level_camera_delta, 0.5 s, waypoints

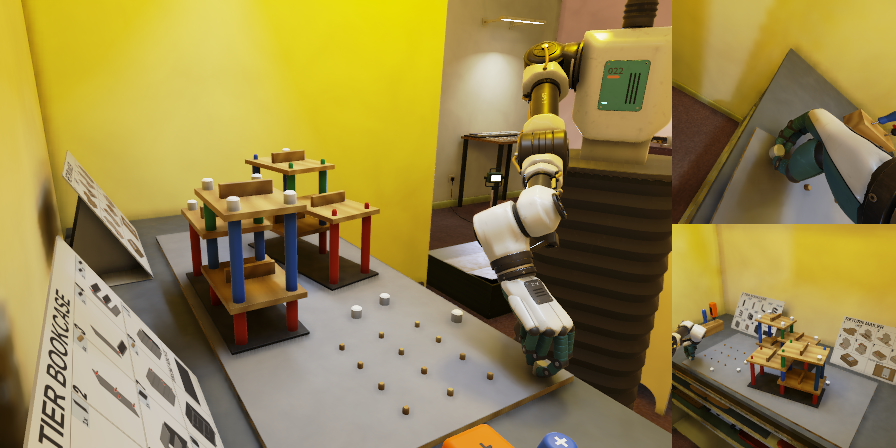R 327 418 617, 0 100 0, 41 0 -91, 12, tips 15 32 124, 24 61 126, 6 57 124, -9 40 60, -21 39 54. Base. Camera 450, 0 30 96, 100 -1 0

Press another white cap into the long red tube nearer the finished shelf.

R487453511500500500488t502519494i498488496m499492497r499501497l500501497 B500500500
